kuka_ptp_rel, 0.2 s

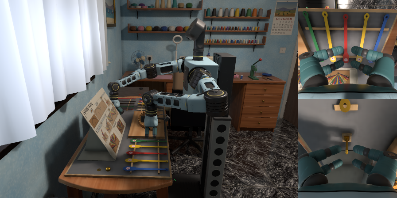R joints 81 5 -103 43 104 -67 -145, 591 -26 45, 0 20 -98, -100 0 0, 22, tips 19 -19 109, 19 19 109, -19 19 109, -19 -19 109. L joints 113 98 -123 132 81 -85 -55, 326 360 114, 0 0 -100, 0 100 0, 14, tips 19 15 109, 19 -15 109, -19 -15 109, -19 15 109. Torso joints 685. Base. Camera 308 1338 662, 3 -95 -32, -100 -3 1

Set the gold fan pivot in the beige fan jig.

R: PTP_REL {A1 -1.68, A2 -1.00, A3 0.33, A4 -2.32, A5 -0.45, A6 0.78, A7 -1.36}
R: GRIP(22.4)
L: PTP_REL {A1 -0.01, A2 0.15, A3 0.03, A4 0.13, A5 -0.04, A6 -0.06, A7 -0.01}
L: GRIP(14.2)
